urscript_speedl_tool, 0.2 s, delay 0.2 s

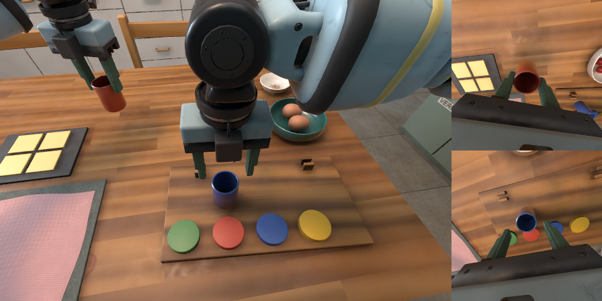R 0 287 201, 0 100 0, 100 0 8, 68. L -262 256 401, 1 100 0, 98 -1 -18, 48. Base. Head 0 50. Camera 406, 0 77 64, 100 0 0

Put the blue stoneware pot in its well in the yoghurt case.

speedl(in_tool([0.000, -0.001, 0.055, 0.00, 0.00, 0.00]), a=5) # right
rq_move(97) # right
speedl(in_tool([0.000, 0.000, 0.000, 0.00, 0.00, 0.00]), a=5) # left
rq_move(167) # left
set_base([0.000, 0.000, 0.00])
set_head([0.00, 0.00])
